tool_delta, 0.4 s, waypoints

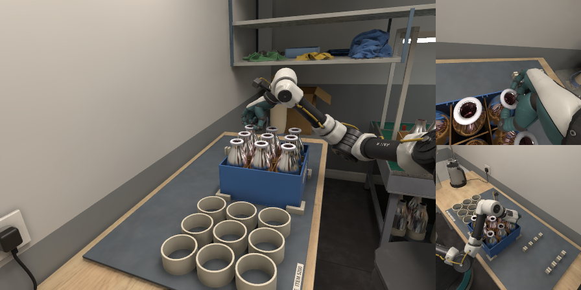R 107 309 953, -26 96 -15, -49 0 87, 27, tips 16 18 106, 17 76 107, 7 43 74, -10 41 66, -22 39 59. Base. Camera 1409, -2 36 93, 100 5 0

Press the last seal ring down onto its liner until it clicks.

R501500496500500500504t500497501i499502500m500500500r500500500l500500500 B500500500
